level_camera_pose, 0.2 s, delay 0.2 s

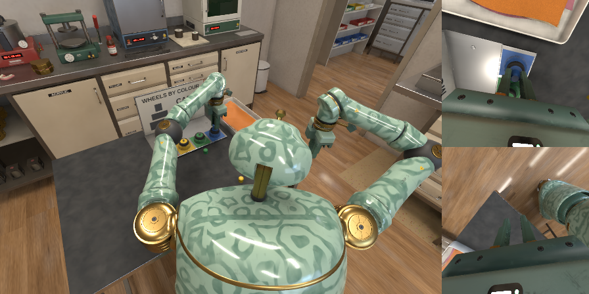R 345 562 578, 0 100 0, 2 0 -100, 22. L -13 623 812, -1 100 0, 55 1 -83, 19. Base. Camera 691, 1 68 73, 100 -2 0
R586640394500600500502500400022 L497656453499600500555501417019 B500500500

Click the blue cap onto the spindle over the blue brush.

L497657453499600500555501417000
